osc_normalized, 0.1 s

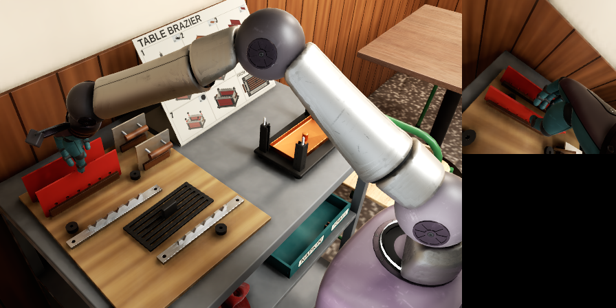R 712 276 107, 0 0 -100, 100 1 0, 20, tips 15 31 124, 21 65 125, 4 66 125, -13 66 122, -28 68 109. Base. Camera -28 526 738, 54 -53 -65, -71 -71 0

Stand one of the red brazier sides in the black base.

[0.000, -0.001, -0.036, 0.000, 0.000, 0.000, 0.59, 0.000, -0.025, 0.004, 0.000, 0.010, 0.003, 0.000, 0.000, 0.000, 0.000, 0.000, 0.000, 0.000, 0.000, 0.000, 0.000, 0.000, 0.000]
